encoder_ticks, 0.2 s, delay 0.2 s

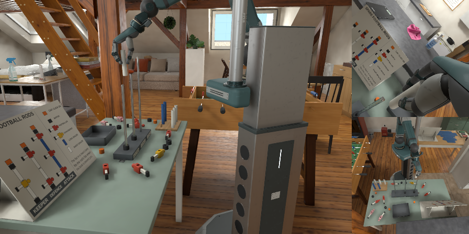R joints -75 15 103 26 0, 195 551 422, 0 -1 -100, 26 97 0, 11, tips 15 33 124, 21 59 125, 4 59 125. Torso joints 696. Base. Camera -910 760 504, 89 -36 -28, -37 -93 0
1198,2213,3216,2344,2043,11,15,33,124,21,59,125,4,59,125,696,0,0,2048

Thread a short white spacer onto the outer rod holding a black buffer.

1181,2251,3211,2311,2047,0,17,51,118,20,45,120,4,54,123,696,0,0,2048
